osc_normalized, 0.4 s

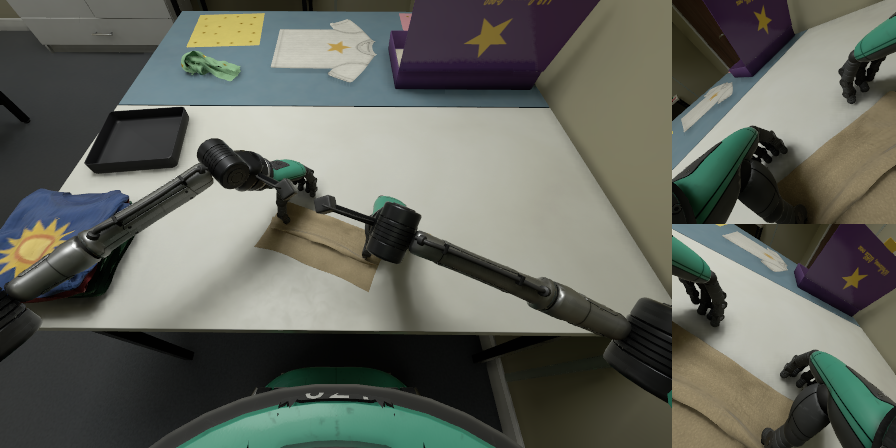R 422 -77 794, 5 10 -99, 93 -36 1, 77, tips 16 -2 122, 21 84 126, 4 96 123, -13 84 122, -28 87 110. L 498 79 795, -6 -11 -99, -84 54 -1, 75, tips 16 3 122, 21 -84 125, 4 -90 124, -13 -85 122, -27 -86 110. Base. Head 0 51. Camera 121 0 1298, 54 0 -84, 0 -100 0

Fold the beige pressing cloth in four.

[-0.036, 0.009, 0.002, 0.000, 0.000, 0.000, -0.26, -0.001, 0.075, 0.014, 0.000, 0.000, 0.000, 0.000, -0.087, 0.017, 0.000, 0.000, 0.000, 0.000, 0.000, 0.000, -0.029, 0.020, 0.002, 0.000, 0.000, 0.000, -0.25, -0.003, -0.081, 0.013, 0.000, 0.000, 0.000, 0.001, 0.020, 0.004, 0.000, 0.000, 0.000, 0.000, 0.000, 0.000, 0.000, 0.000, 0.000, 0.000, 0.000]
